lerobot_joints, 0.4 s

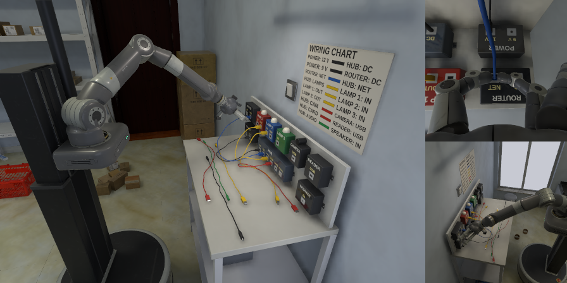R joints -63 54 -36 88 62 -1 -109, 754 427 173, 76 17 -62, -18 98 5, 8, tips 0 -19 159, 30 127 155, 0 12 161, -30 126 155. Torso joints 780. Camera 506 -861 671, 4 89 -45, 100 -5 -1
{"j1.pos": -62.8, "j2.pos": 53.9, "j3.pos": -36.4, "j4.pos": 88.2, "j5.pos": 61.9, "j6.pos": -0.8, "j7.pos": -109.3, "grip.pos": 5, "thumb_x.pos": 0.0, "thumb_y.pos": -19.5, "thumb_z.pos": 158.6, "index_x.pos": 30.3, "index_y.pos": 126.6, "index_z.pos": 155.1, "middle_x.pos": 0.0, "middle_y.pos": 11.8, "middle_z.pos": 160.8, "ring_x.pos": -30.3, "ring_y.pos": 126.5, "ring_z.pos": 155.3, "t1.pos": 780.4}

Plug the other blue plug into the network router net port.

{"j1.pos": -62.4, "j2.pos": 55.5, "j3.pos": -37.8, "j4.pos": 85.8, "j5.pos": 61.7, "j6.pos": 1.1, "j7.pos": -109.2, "grip.pos": 0, "thumb_x.pos": 0.0, "thumb_y.pos": -3.3, "thumb_z.pos": 148.8, "index_x.pos": 30.3, "index_y.pos": 126.7, "index_z.pos": 155.5, "middle_x.pos": 0.0, "middle_y.pos": -13.5, "middle_z.pos": 143.8, "ring_x.pos": -30.3, "ring_y.pos": 126.6, "ring_z.pos": 155.6, "t1.pos": 780.5}
